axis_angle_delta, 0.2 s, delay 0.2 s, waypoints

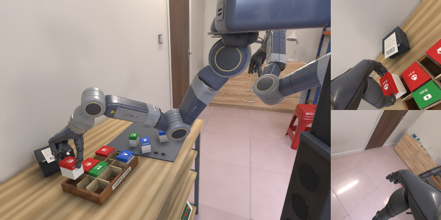R 533 -64 1058, 0 0 -100, 100 0 0, 96, tips 15 -12 123, 21 106 124, 4 106 125, -13 107 122, -28 104 102. L 42 720 894, -24 9 -97, -36 -93 0, 53, tips 15 -11 125, 24 -79 125, 6 -79 125, -10 -42 56, -22 -41 51. Base. Camera -450 377 1259, 93 4 -37, 2 -100 -5

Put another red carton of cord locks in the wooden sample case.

right position: 0.0 0.0 0.0; rotation: 0.79 -0.62 -0.03 0.1
left position: 0.2 0.0 -1.0; rotation: 0.19 -0.09 -0.98 0.5; gripper: 3.8; thumb: 0.1 -0.8 -0.1; index: -0.1 0.4 0.0; middle: 0.0 0.4 -0.1; ring: 0.0 0.1 0.1; little: 0.1 0.1 0.1
base: 0.0 0.0 0.0
